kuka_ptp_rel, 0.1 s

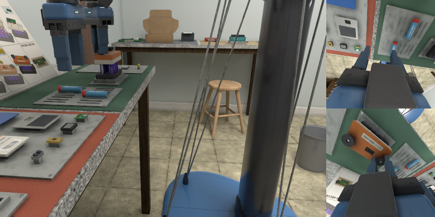R joints -37 14 79 0 -93 167, 434 48 910, 0 0 -100, -76 65 0, 24. L joints 9 -1 97 0 -96 -9, 423 273 906, 0 0 -100, 1 -100 0, 58. Torso joints 832. Base. Camera 156 806 1001, 10 -93 -35, -99 -11 0

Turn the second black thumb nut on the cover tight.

R: PTP_REL {A1 -0.01, A2 -0.03, A3 0.06, A4 -0.02, A5 -0.01, A6 0.03}
R: GRIP(38.9)
